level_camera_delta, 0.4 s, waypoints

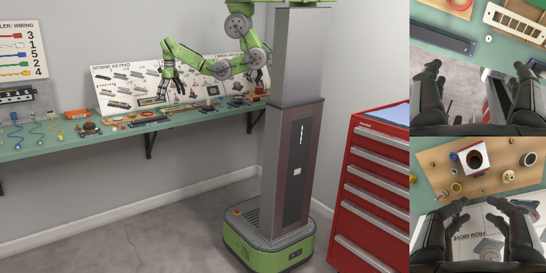R 342 469 2206, -1 100 -1, -95 -1 -32, 32, tips 18 -24 147, 18 24 147, -18 24 146, -18 -23 146. L -183 419 1631, 0 100 0, 67 0 74, 126, tips 18 74 147, 18 -74 147, -18 -74 147, -18 74 147. Base. Camera 1407, 0 38 93, 100 1 0

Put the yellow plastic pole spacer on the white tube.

R556538509501507499499t500501500i500499500m500500500r500501500 L500500500500501501500 B500500500
